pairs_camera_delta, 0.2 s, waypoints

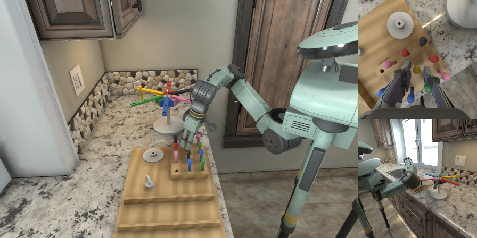R 39 95 908, -20 76 62, 52 -45 73, 30. Base. Camera 654, -2 -85 -52

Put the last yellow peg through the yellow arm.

position x=+0 y=+1 z=-2 rotation rx=+2.7 ry=-2.3 rz=+3.7 | base forward=+0 left=+0 turn_left=+0.0
